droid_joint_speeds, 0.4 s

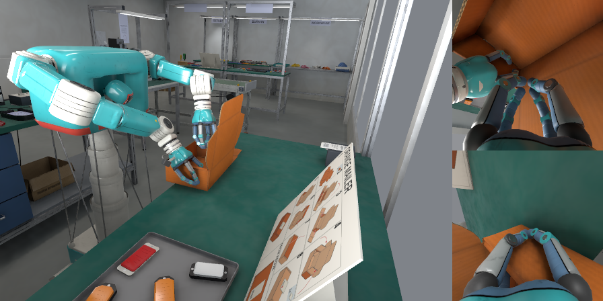R joints 79 37 -96 101 34 -67 -42, 544 -118 32, 65 0 -76, -61 60 -52, 15, tips 0 -5 125, 6 0 124, 0 24 120, -18 0 121. L joints 79 20 -62 76 69 -78 -14, 535 -29 133, 24 -24 -94, -9 96 -27, 11, tips 0 9 123, 12 0 124, 0 -15 123, -13 0 123. Torso joints 414. Base. Camera 933 -836 475, -34 86 -37, 92 39 5

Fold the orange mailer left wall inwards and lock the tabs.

[0.00, 0.00, 0.00, 0.00, 0.00, 0.00, 0.00, 1.00, 0.000, 0.000, 0.000, 0.000, 0.000, 0.000, 0.000, 0.000, 0.000, 0.000, 0.000, 0.000, 0.08, -0.13, -0.10, -0.29, 0.14, 0.30, -1.54, 1.00, 0.000, -0.011, 0.000, -0.014, 0.000, 0.000, 0.000, 0.014, 0.001, 0.016, 0.000, 0.000, 0.000, 0.000, 0.000, 0.000]
